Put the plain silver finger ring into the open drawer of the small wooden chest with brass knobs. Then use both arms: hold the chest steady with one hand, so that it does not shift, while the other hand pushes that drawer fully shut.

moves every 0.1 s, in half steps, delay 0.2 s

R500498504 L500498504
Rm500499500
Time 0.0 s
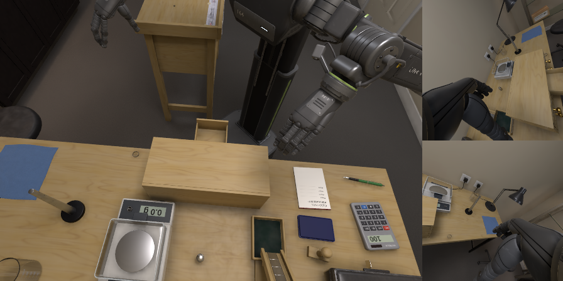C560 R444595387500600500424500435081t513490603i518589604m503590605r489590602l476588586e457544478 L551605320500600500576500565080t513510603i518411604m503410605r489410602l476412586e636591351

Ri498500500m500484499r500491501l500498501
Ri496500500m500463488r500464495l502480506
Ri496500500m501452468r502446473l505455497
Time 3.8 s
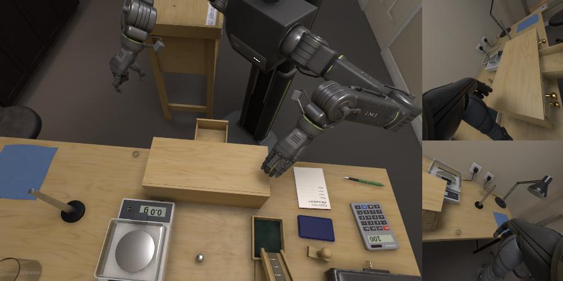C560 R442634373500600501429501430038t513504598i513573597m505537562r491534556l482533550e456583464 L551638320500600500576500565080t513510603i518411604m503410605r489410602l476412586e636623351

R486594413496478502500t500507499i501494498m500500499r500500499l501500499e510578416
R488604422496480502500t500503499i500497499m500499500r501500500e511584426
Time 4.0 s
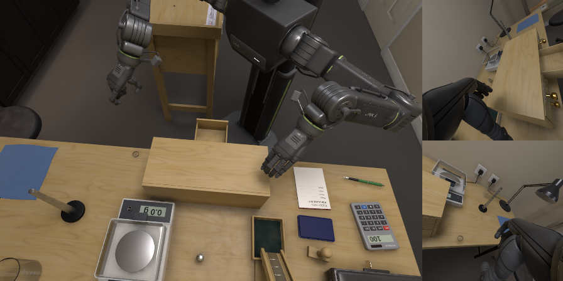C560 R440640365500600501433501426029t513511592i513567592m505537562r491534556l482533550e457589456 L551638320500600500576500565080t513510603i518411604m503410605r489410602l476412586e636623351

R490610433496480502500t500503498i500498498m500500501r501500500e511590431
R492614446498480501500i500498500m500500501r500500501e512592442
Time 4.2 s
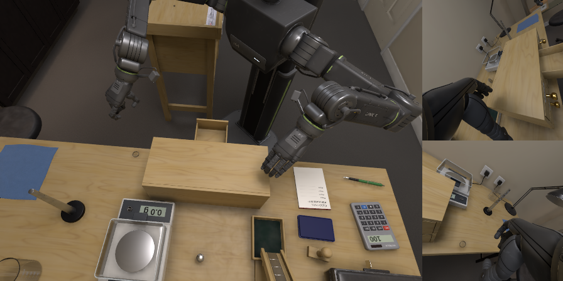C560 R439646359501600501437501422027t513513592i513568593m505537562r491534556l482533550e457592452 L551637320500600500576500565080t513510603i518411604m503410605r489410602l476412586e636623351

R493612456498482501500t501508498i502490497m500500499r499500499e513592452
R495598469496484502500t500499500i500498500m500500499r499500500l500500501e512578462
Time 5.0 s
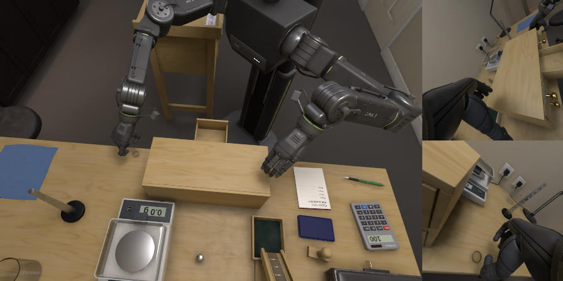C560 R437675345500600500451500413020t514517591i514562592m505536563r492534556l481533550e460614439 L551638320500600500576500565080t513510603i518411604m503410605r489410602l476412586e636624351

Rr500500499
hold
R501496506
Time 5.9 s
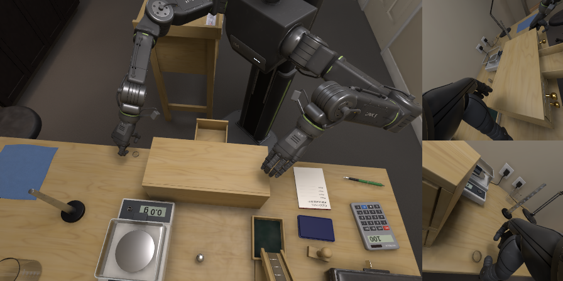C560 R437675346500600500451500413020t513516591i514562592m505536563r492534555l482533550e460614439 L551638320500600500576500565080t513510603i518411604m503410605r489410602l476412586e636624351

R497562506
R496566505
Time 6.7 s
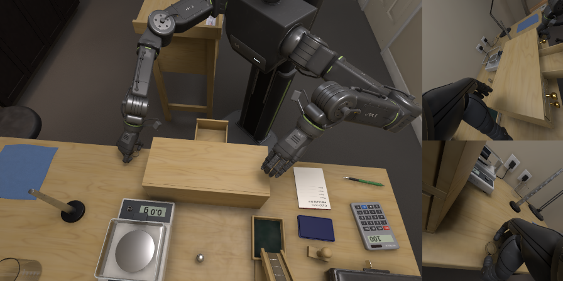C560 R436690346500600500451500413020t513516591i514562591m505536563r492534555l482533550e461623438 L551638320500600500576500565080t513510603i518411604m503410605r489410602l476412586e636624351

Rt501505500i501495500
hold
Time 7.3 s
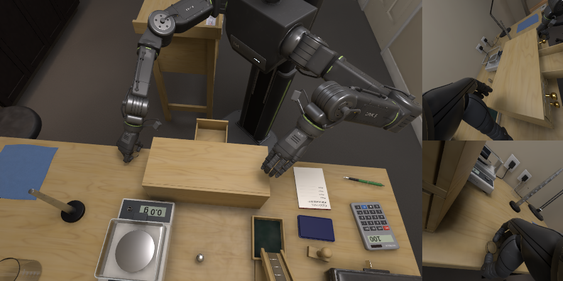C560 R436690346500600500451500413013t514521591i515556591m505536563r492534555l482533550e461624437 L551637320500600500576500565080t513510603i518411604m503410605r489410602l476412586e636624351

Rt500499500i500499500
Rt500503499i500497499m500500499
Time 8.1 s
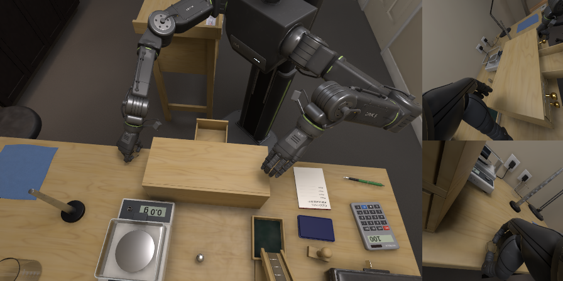C560 R436690346500600500451500413009t514523590i515554591m505536559r492534552l482533547e461624437 L551637320500600500576500565080t513510603i518411604m503410605r489410602l476412586e636624351

Rr500500498l500500498
hold
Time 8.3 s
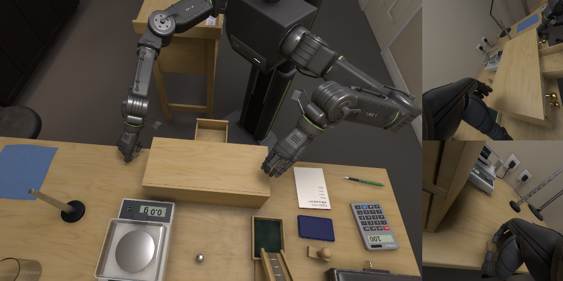C560 R436690346500600500451500413009t515523590i515554591m505537558r492534551l483533546e461624437 L551637320500600500576500565080t513510603i518411604m503410605r489410602l476412586e636624351

R502494504m500500498r500500498l500500498
R502482504
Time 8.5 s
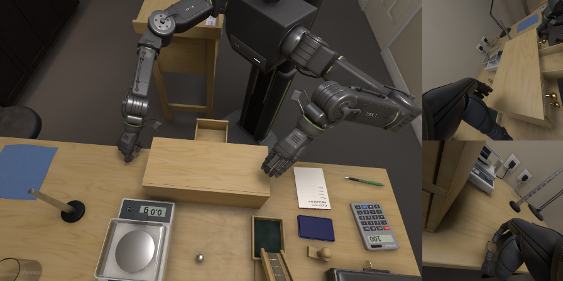C560 R436690346500600500451500413009t515524590i516554591m505537556r492534550l482533545e461624437 L551637320500600500576500565080t513510603i518411604m503410605r489410602l476412586e636624351

R502464504e500476500
R502444504500504500500m500501498r500501499l500501499
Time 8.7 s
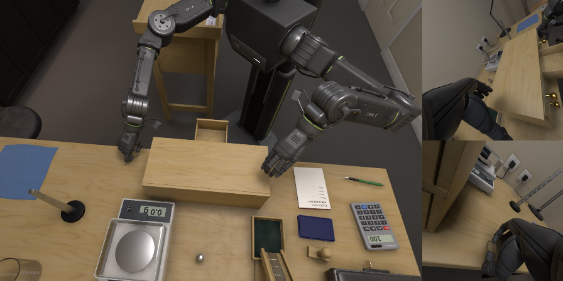C560 R436690346500600500451500413009t515524590i516554591m505537555r492533549l482533544e461624437 L551638320500600500576500565080t513510603i518411604m503410605r489410602l476412586e636624351

R506422499497508499500
R514402493497512499500
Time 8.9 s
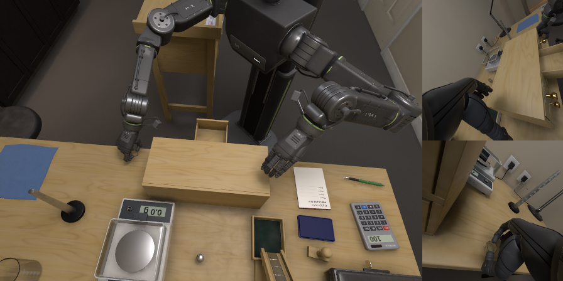C560 R436685346500600500450500413009t515524590i516554592m505537554r492534549l482534544e460620438 L551638320500600500576500565080t513510603i518411604m503410605r489410602l476412586e636624351

R522386486496514500500
R530376480496516500500r500501499l500501499e525434487
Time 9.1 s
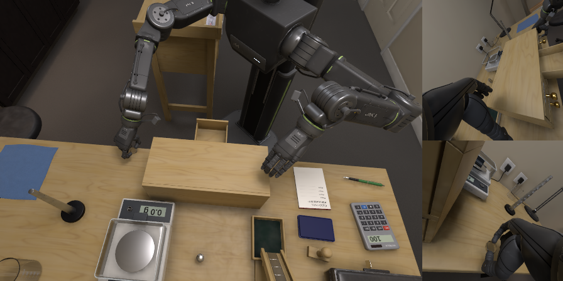C560 R437680345500600499448499414009t515524590i516554592m505537553r492534548l482534543e460618438 L551637320500600500576500565080t513510603i518411604m503410605r489410602l476412586e636624351

R541376479496518500500e534432482
R553380481496520500500e538432482
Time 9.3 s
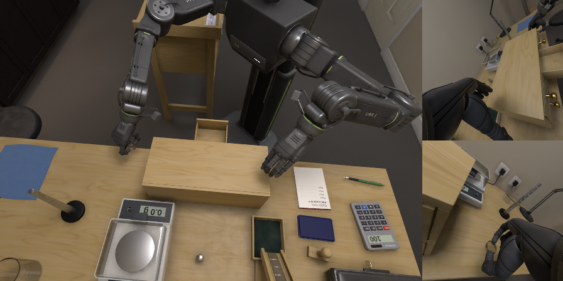C560 R439670344500600498445498417009t515524590i516554592m505538553r492534548l482534543e461613438 L551638320500600500576500565080t513510603i518411604m503410605r489410602l476412586e636624351

R573396489496522500500e535438488
R595416500495524498500e528446497
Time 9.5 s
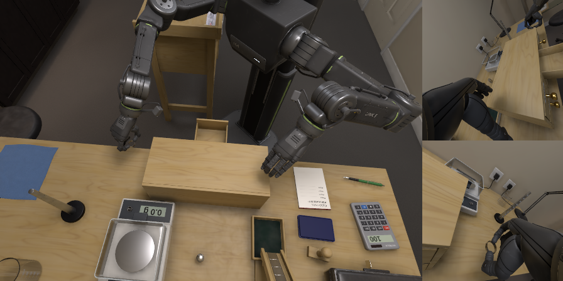C560 R442660341500600496440497420009t515524590i516554592m505538553r492535547l482535542e463607437 L551638320500600500576500565080t513510603i518411604m503410605r489410602l476412586e636624351

R611440509495522498500e521460500
R623462519496520500500e515474499
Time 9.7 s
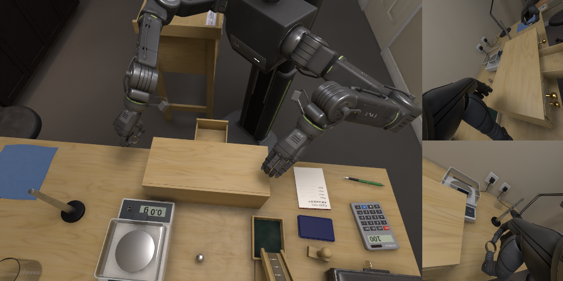C560 R448651340500600495435496424009t515524590i516554592m505538553r492535547l482535542e466601436 L551638320500600500576500565080t513510603i518411604m503410605r489410602l476412586e636623351

R628482525496520500500e511492494
R630496528496518500500e507512487
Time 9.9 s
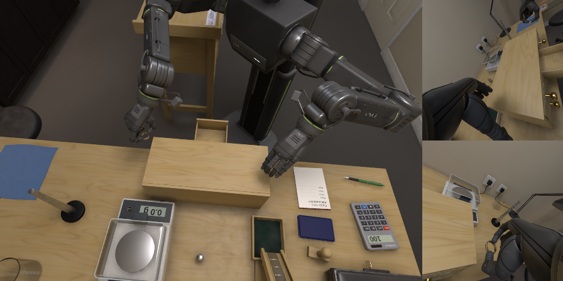C560 R458646341500600493430495429009t515524590i516554592m505538553r492535547l482535542e468597437 L551638320500600500576500565080t513510603i518411604m503410605r489410602l476412586e636624351

R631504530495518498500e512518480
R631506530495516498500e524512474
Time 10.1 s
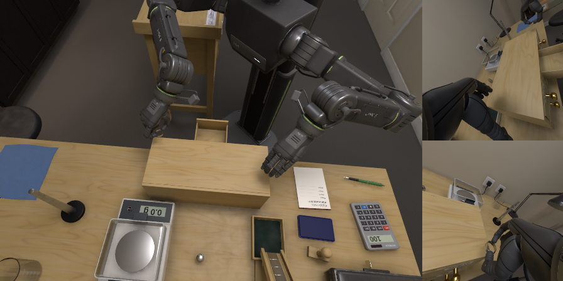C560 R469645343499600492426494433009t515524590i516554592m505538553r492535547l482535542e469595437 L551637320500600500576500565080t513510603i518411604m503410605r489410602l476412586e636624351

R630508531496516500500t501507498i501490495r499501499e538500469
R628510532497516499500e554480469
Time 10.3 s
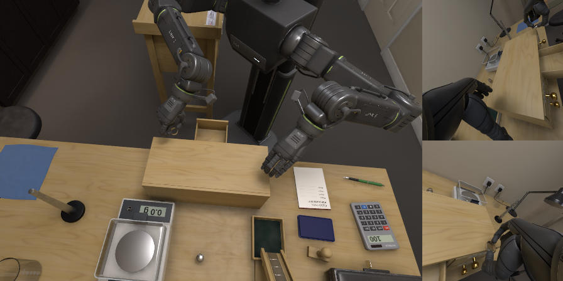C560 R483646345499599490422493438009t515524590i516554592m505538553r492535547l482535542e470596435 L551638320500600500576500565080t513510603i518411604m503410605r489410602l476412586e636624351

R612510529497514499500e562466472
R592508524499512498500e560466477
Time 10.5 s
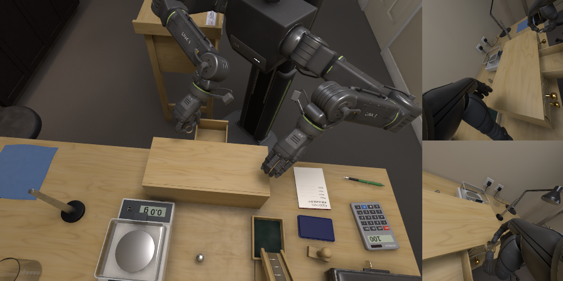C560 R491646347498599489420492441009t515524590i515554592m505538553r492536547l482535542e472596433 L551638320500600500576500565080t513510603i518411604m503410605r489410602l476412586e636624351

R561506517e546474485
R533502512500504500500
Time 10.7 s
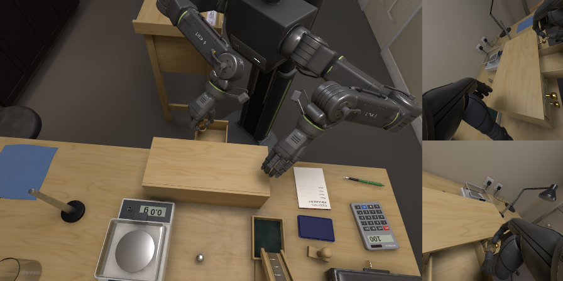C560 R500647349498599488418491444009t515524590i515554592m505538553r491536547l482535542e477593431 L551638320500600500576500565080t513510603i518411604m503410605r489410602l476412586e636624351

hold
hold
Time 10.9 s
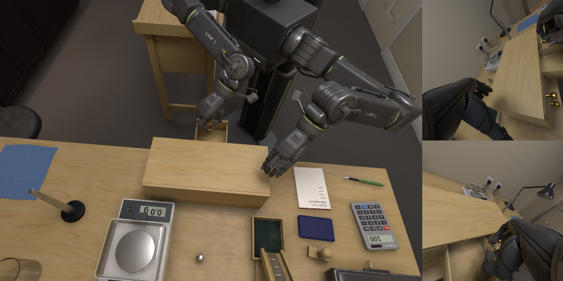C560 R506647350498599488416491446009t515524590i515554592m505538553r491536547l482535542e482590429 L551638320500600500576500565080t513510603i518411604m503410605r489410602l476412586e635623351

hold
hold
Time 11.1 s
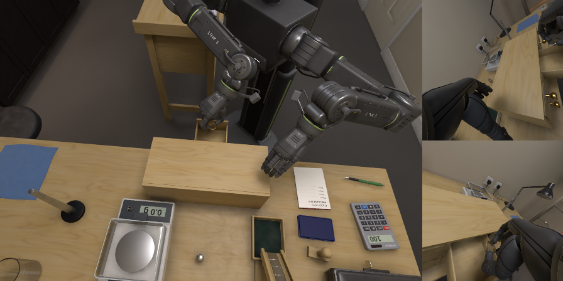C560 R506647351497599488416491446009t515524590i515554592m505538553r491536547l482535542e483590429 L551638320500600500576500565080t513510603i518411604m503410605r489410602l476412586e635623351

R502526504 L495498503500508500500
R502552504e494536485 L486498503500518500500
R501576502e490554481 L476500501498528501500
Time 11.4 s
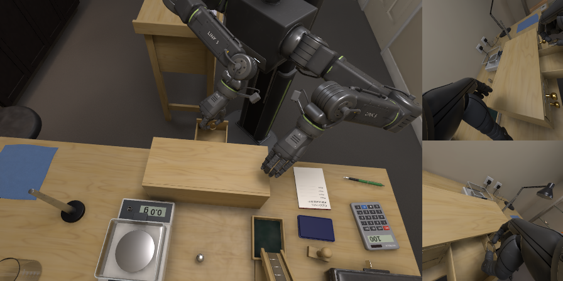C560 R506647351497599488416491446009t515524590i515554592m505538553r491536547l482535542e483590429 L551638320500600500576500565080t513510603i518411604m503410605r489410602l476412586e636623351

R501580502e489562479 L469502501498534501500
R501574502e491558482 L466502500498538501500
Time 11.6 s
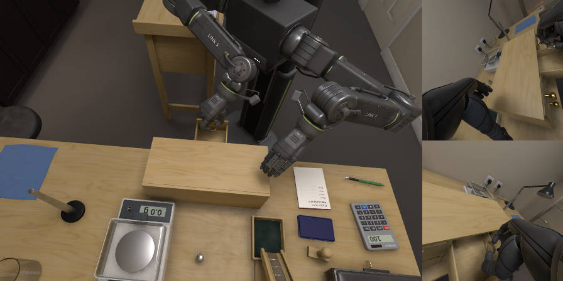C560 R506653351497599488416491446009t515524590i515554592m505538553r491536547l482535542e482594427 L549637320500600500580500560080t513510603i518411604m503410605r489410602l476412586e635623350

R502562504 L464500501500540500500
R500548504 L466500500501542502500
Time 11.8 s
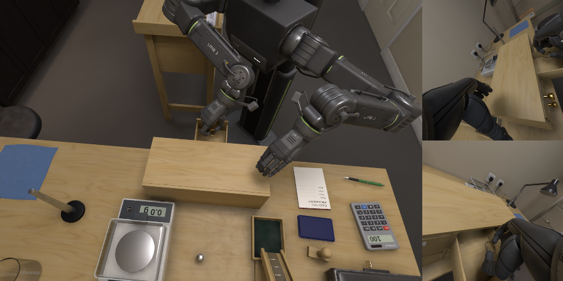C560 R506658351498599488416491446009t515524590i515554592m505538553r491536547l482535542e481597427 L547638319500600500584500554080t513510603i518411604m503410605r489410602l476412586e634622350

R500536504t500505498i501492496 L465500503501542502500
R500522504t500502500i500497499 L467500502499540503500
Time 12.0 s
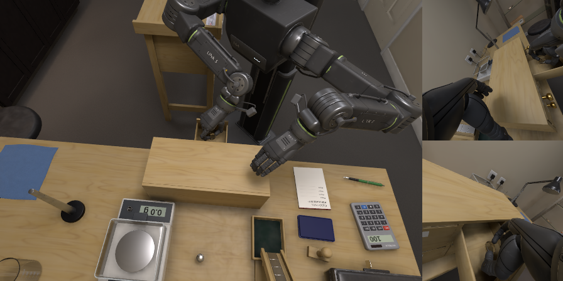C560 R506664350498599488416492446009t515524590i515554592m505538553r491536547l482535542e481601425 L544638319500600500590500544080t513510603i518411604m503410605r489410602l476412586e632621349

Rt500499500i500501500 L469500501498538501500
Rt500498500 L473500501498532501500
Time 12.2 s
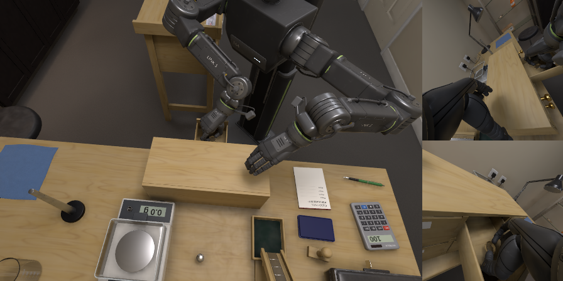C560 R506668351497599488416491446009t515524590i515554592m505538553r491536547l482535542e480604425 L541638319500600500596500529080t513510603i518411604m503410605r489410602l476412586e629619346

Rt500498500i500502500 L480500501500524500500e482482491
Rt500497500i500503500e499510498 L488498502e491484496
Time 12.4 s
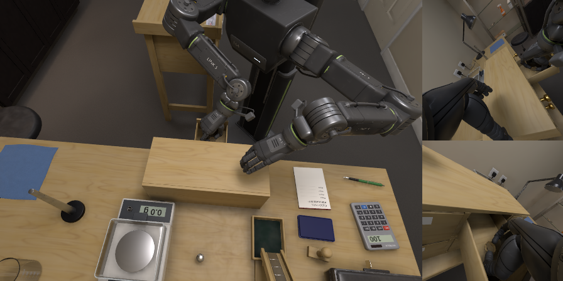C560 R506669351497599488416491446010t515523591i515554592m505538553r491536547l482535542e480604425 L538638319500600500598500519080t513510603i518411604m503410605r489410602l476412586e627617345

Rt500496500i500504500
Rt500498500i500504500m500500501r500499501l500499501
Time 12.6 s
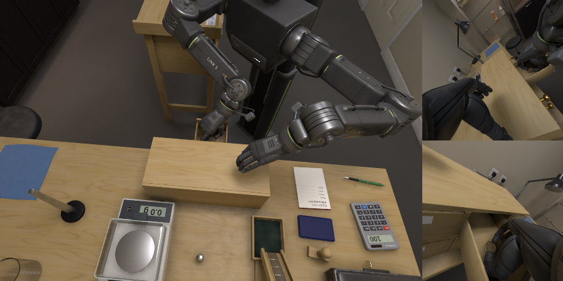C560 R506669351497599488416491446012t515522590i515555592m505538553r491536547l482535542e480604425 L537639319500600500599500513080t513510603i518411604m503410605r489410602l476412586e626617345

Rt499499500m500499504
Ri499501500m500500505r500498505l500498504
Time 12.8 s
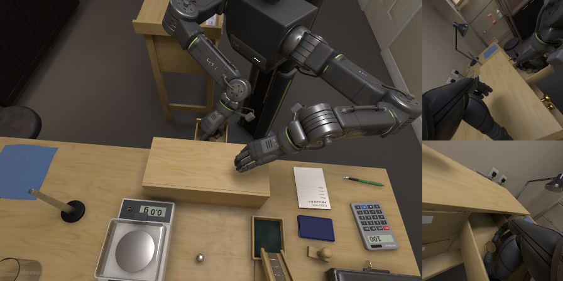C560 R506669351497599488416491446015t515520590i515557592m505538553r491536547l482535542e480605424 L536638319500600500599500510080t513510603i518411604m503410605r489410602l476412586e626615345

Rm500500505r500499504
R499484503m500500505r500499506l501499505 L495512503498506501500
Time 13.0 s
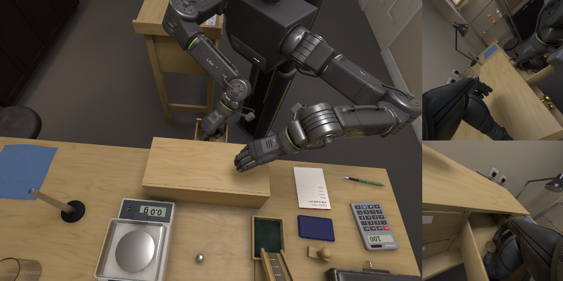C560 R506669351497599488416491446017t515519591i515560592m505537555r491535548l481534543e480605425 L536638319499600500599501511080t513510603i518411604m503410605r489410602l476412586e626615345

R499458503m500500504e506470506 L486532503498518501500
R499430503t499495500i499505500r500500504l501500503e508450511 L479548502498526501500
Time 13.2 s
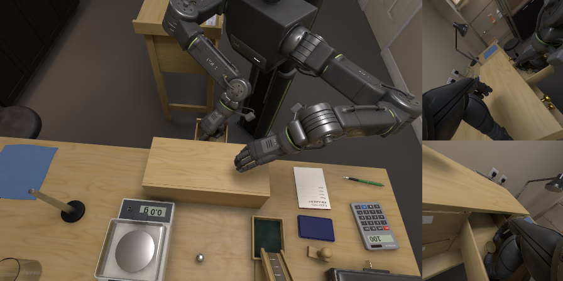C560 R506669351497599488416491446017t514519591i514559592m505537558r491534550l481533545e480605425 L536638319499600500599501511080t513510603i518411604m503410605r489410602l476412586e626615345

R500410504t498489501i499511500m500500502r500500502e511436517 L476554501500528500500
R501410520499492503500t499485507i499516507e499434528 L480550501500524500500
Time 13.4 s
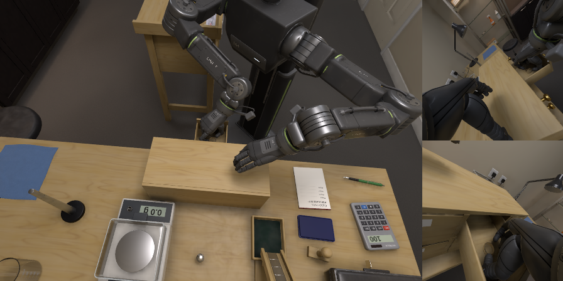C560 R506667351497599488416491446016t514519591i514559592m505537560r491534553l482533548e480603425 L535640319499600500600501507080t513510603i518411604m503410605r489410602l476412586e625615344

R501426545498480505500t499485512i499517513l500500501e479438543 L488542502e491492496
R501452570497468511500t500484512i500514512 L496530505
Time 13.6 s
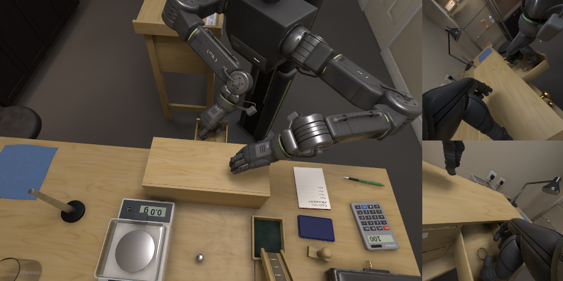C560 R506660351498599488416491446023t514515591i513564592m505537562r491534555l482533549e481598426 L533645318499600500600501498080t513510603i518411604m503410605r489410602l476412586e624615343

R500476586496462514500t501485506i500510505
R500492595495458516500t500491502i500507500e457456564
